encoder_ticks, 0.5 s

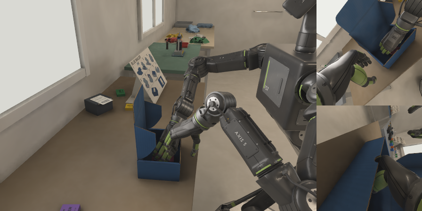R joints 76 21 -104 93 43 -32 1, 509 48 821, 49 -3 -87, 6 100 0, 50, tips 15 13 124, 21 78 125, 4 79 125, -13 73 122, -27 75 109. L joints 42 50 -33 126 55 -89 30, 438 197 967, -3 1 -100, -92 38 3, 45, tips 15 -17 124, 21 -76 126, 4 -76 125, -12 -78 122, -27 -79 109. Torso joints 416. Base. Camera 504 812 1435, 3 -90 -44, -100 -3 0
2910,2291,860,3110,2535,1686,2059,50,15,13,124,21,78,125,4,79,125,-13,73,122,-27,75,109,2528,2618,1672,3487,2673,1038,2391,45,15,-17,124,21,-76,126,4,-76,125,-12,-78,122,-27,-79,109,416,0,0,2048

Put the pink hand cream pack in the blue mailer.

2908,2292,862,3110,2536,1684,2056,58,15,9,124,21,83,125,4,84,126,-13,77,122,-27,79,109,2528,2617,1672,3486,2674,1037,2391,44,15,-16,124,21,-76,126,4,-77,125,-12,-77,122,-28,-80,109,416,0,0,2048
